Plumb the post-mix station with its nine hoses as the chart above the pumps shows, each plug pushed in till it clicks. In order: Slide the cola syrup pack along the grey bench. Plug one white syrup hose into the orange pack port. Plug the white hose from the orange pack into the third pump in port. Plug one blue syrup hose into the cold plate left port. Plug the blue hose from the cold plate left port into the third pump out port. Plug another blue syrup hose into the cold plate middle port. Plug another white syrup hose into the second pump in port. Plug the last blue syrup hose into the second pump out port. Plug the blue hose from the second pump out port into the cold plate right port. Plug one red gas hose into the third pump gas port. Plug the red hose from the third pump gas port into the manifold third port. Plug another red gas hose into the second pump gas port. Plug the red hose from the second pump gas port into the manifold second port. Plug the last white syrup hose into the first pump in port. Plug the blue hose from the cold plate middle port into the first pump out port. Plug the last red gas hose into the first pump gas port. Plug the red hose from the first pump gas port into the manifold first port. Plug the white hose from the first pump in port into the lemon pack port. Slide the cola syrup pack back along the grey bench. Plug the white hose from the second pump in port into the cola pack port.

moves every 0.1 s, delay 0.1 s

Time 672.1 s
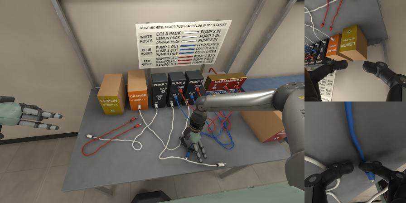C548 R552684321486593467566484427008t500488629i523602629m500514630r477601631e608568311 L390602325531574559411500546025t500522629i523397629m500479630r477398629e356560210

Rt500503501
R500502498t500503500
Rt500504500
Rm500501501
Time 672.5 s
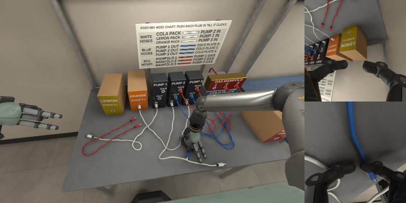C548 R552684321486594468566485427006t500492629i523602629m500515630r477601631e608568311 L390602325531574559411500546025t500522629i523397629m500479630r477398629e356560210

Rt500503500
Rt500503500
Rt500503500
R500499499t500491500m500498501r500503498
R501492499500499500500t500486500m500501502
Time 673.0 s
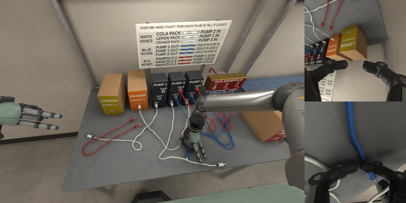C548 R552684321486593467566484427002t500496629i523602629m500515629r477601631e608568311 L390602325531574559411500546025t500522629i523397629m500479630r477398629e356560210

R502485499500497500500t500484500m500505502r500501498
R503485499500495500500t500488501m500507501r500501499
R504488499499493500500t500492500m500505500
R505491499499492499500t500496500
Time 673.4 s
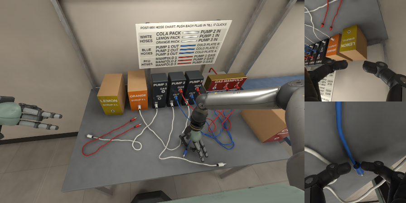C548 R552680320487593467569484430019t500482629i523602629m500518631r477602629e609565311 L390602325531574559411500546025t500522629i523397629m500479630r477398629e356560210

R506492499499491499500
R506492499499491499500
R506491499499492499500
R505492498499492499500
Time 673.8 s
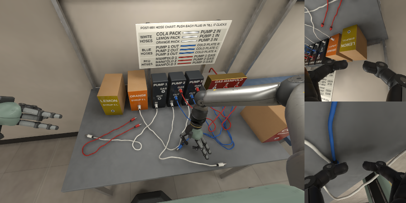C548 R555676320493593464577483439025t500478629i523602629m500520631r477603629e607562312 L390602325531574559411500546025t500522629i523397629m500479630r477398629e356560210

R504494498500493499500
R502496499
R501498499500499500500
hold
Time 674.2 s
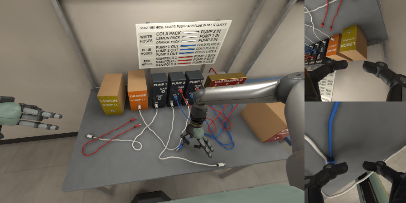C548 R556673320497593463582481446025t500478629i523602629m500520631r477603629e606561313 L390602325531574559411500546025t500522629i523397629m500479630r477398629e356560210

R501500499
R501500500
R501500504502502500500
R500499508504505500500
R500498511505507500500
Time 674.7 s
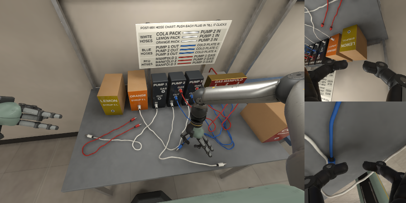C548 R556674321497593464582482446025t500478629i523602629m500520631r477603629e606561313 L390602325531574559411500546025t500522629i523397629m500479630r477398629e356560210

R499498512506507501500
R499499513507507501500
R500499513507508500500
R500498513507508500500
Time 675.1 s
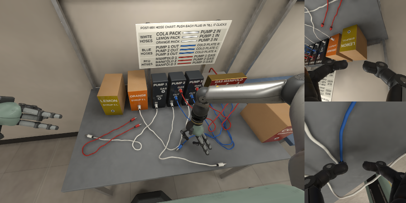C548 R556673326493596473576487436025t500478629i523602629m500520631r477603629e609560311 L390602325531574559411500546025t500522629i523397629m500479630r477398629e356560210

R499498512506507500500
R499499510505506500500
R500499508504505500500
R500499504503503501500
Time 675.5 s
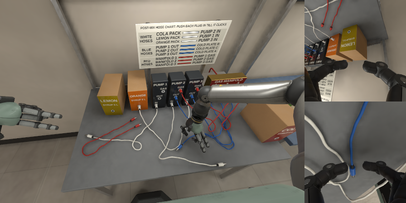C548 R555673332491598482568493427025t500478629i523602629m500520631r477603629e611560310 L390602325531574559411500546025t500522629i523397629m500479630r477398629e356560210

hold
hold
hold
R497510496500502500500t500504500m500496500
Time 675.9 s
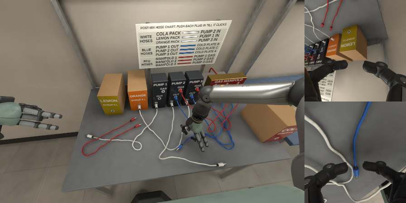C548 R555672333490598485566495425025t500478629i523602629m500520631r477603629e612560309 L390602325531574559411500546025t500522629i523397629m500479630r477398629e356560210

R494520493500505500500t500506498i500498501m500493497r500498502e492510505
R494522493500505500500t500502500i500500499m500499500r500500501
R496519495500503500500t500501500i500501500m500497499
R499516497t500506497i500498502m500489495r500497502
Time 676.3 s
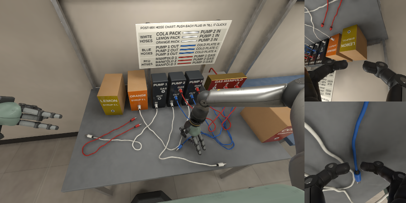C548 R553679332489598485562495422017t500482628i523601630m500516629r477602629e610563310 L390602325531574559411500546025t500522629i523397629m500479630r477398629e356560210

R500513499t500499501i500501500m500500501r500500499
R500507499t500499501r500502498
Rm500506503r500504496
Rt500497503
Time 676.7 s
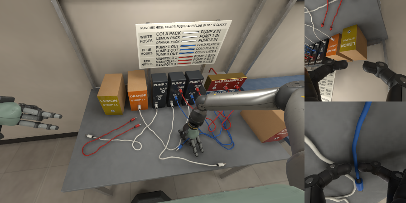C548 R552684331489598485561495421012t500484627i523603629m500514630r477598633e609566311 L390602325531574559411500546025t500522629i523397629m500479630r477398629e356560210

Rr500504496
Rt500500502m500498500r500504497
Rt500504501m500495500
Rt500504501
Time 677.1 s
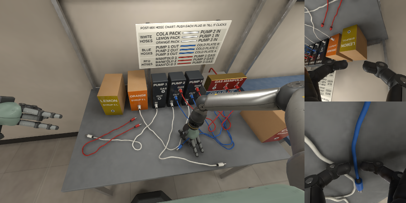C548 R552684331489598486561496421014t500484628i523603629m500516630r477600631e609566311 L390602325531574559411500546025t500522629i523397629m500479630r477398629e356560210

Rt500504501m500495500
Rm500495500
R502502497t500503501m500495500
Rt500504500m500495500
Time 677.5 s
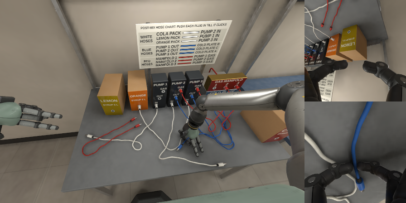C548 R552684332488598486561496421005t500487629i523603629m500510631r477602629e609566311 L390602325531574559411500546025t500522629i523397629m500479630r477398629e357560210

Rt500499500m500495500
Rm500494500
Rm500494499
Rm500494499
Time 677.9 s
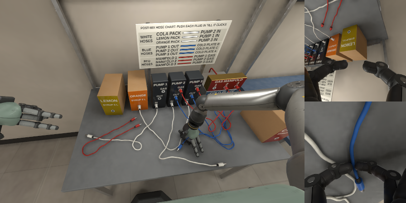C548 R552684332489598486561496421003t500486629i523603629m500506632r477602629e609566311 L390602325531574559411500546025t500522629i523397629m500479630r477398629e357560210

Rt500503499m500497498r500499500
Rt500505498i500497503m500494496r500496503
Ri500493506r500494505
Ri500492506r500494505
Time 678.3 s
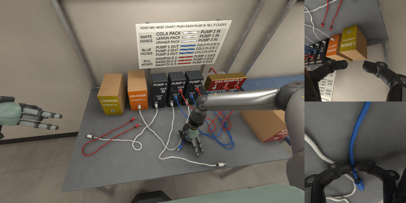C548 R552684332489598486561496421001t500486629i523601630m500504631r477600631e609566311 L390602325531574559411500546025t500522629i523397629m500479630r477398629e357560210

Ri500493506r500494505
Ri500494505r500494505
Ri500493505r500493505
Ri500495504r500493504
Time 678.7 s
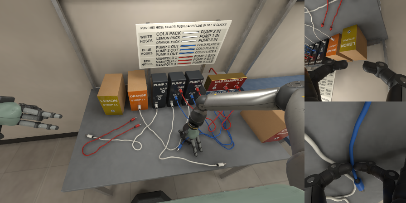C548 R552684332489598486561495421001t500486629i523596635m500504631r477593637e609566311 L390602325531574559411500546025t500522629i523397629m500479630r477398629e357560210

Rr500496502
Rr500496502
Rr500495503
hold
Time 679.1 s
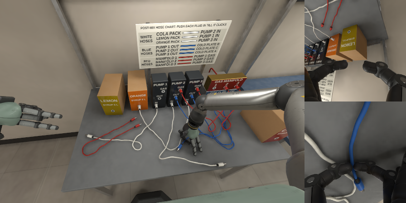C548 R552684331489598485561495421001t500486629i523595636m500504631r477587640e608566311 L390602325531574559411500546025t500522629i523397629m500479630r477398629e357560210

Ri500496503r500496502
hold
hold
R501500498t500510495i500498501m500487491r500502499
R501496498t500516490m500478482
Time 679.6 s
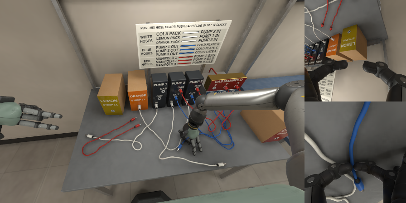C548 R552684331489598485561495421001t500486629i523595636m500504631r477583642e608566311 L390602325531574559411500546025t500522629i523397629m500479630r477398629e357560210

R501493498t500522485i500497502m500471472r500499500
R501492499i500498501r500496502
R501494500t500521485m500471473r500495502
Rt500518487i500500499m500474478r500494503
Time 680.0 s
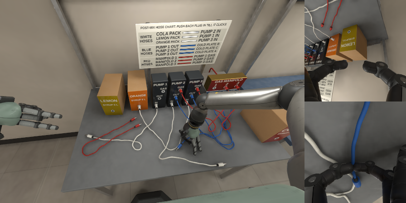C548 R552682331489598485561495421000t500489628i523588641m500503630r477582643e609565310 L390602325531574559411500546025t500522629i523397629m500479630r477398629e356560210

R500499499t500515490i500499500m500478483r500493503
Rt500512493m500482488r500494503
Rt500511494i500503498m500484490
Rt500511493m500484489r500499500
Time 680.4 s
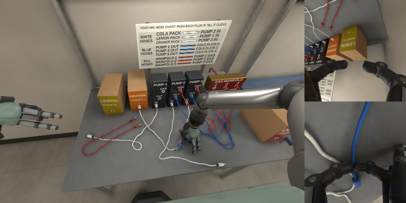C548 R552681331489598485561495421000t500488629i523582644m500503631r477575646e609565310 L390602325531574559411500546025t500522629i523397629m500479630r477398629e356560210

Ri500506496m500483488r500501499
Ri500506496r500502499
R504499500r500503499
R510498501498499499500
R516499502496498499500
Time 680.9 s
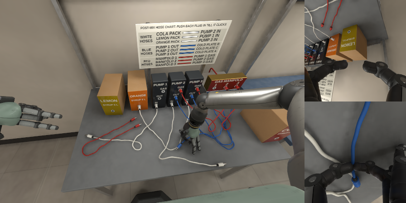C548 R553681331489598485561495421000t500488630i523583644m500503631r477576645e610565310 L390602325531574559411500546025t500522629i523397629m500479630r477398629e356560210

R521502502495497499500
R521505502495496498500
R517506502496497498500
R511504501498498499500
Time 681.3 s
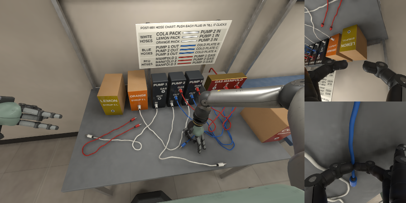C548 R560682332492597478565488425000t500488630i523583644m500503631r477578645e609564311 L390602325531574559411500546025t500522629i523397629m500479630r477398629e356560210

hold
R502500499
hold
hold
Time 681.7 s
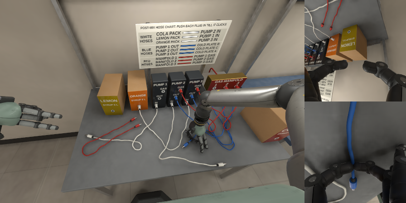C548 R563683333493597476566486426000t500488630i523583644m500503631r477578645e609565311 L390602325531574559411500546025t500522629i523397629m500479630r477398629e356560210

hold
Rt500510493i500506496m500486489r500502499
R500501499t500504496i500515490m500496495r500511494
R499501498499501501500t500497499i500516488m500508499r500516491
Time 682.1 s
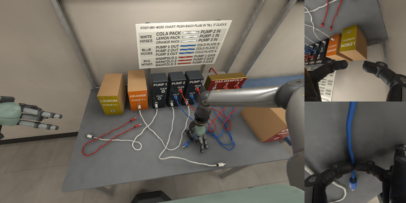C548 R563683333493597476566486426000t500488630i523584643m500503631r477578645e609565311 L390602325531574559411500546025t500522629i523397629m500479630r477398629e356560210

R497501497499502503500t500495500m500511500r500519488
R496500497499503503500t500494500i500508494m500511500r500516489
R496500497499503503500i500505496r500511492
R496500497499502504500i500505496m500503500
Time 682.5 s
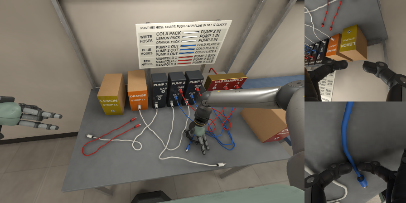C548 R562684332490596475564487425011t500485629i523595636m500513631r477597634e609566310 L390602325531574559411500546025t500522629i523397629m500479630r477398629e356560210

R496501497498502504500i500504497
R496501496498503503500t500498501i500504497m500499500
R496501496499503503500i500504496
R496501496499502503500
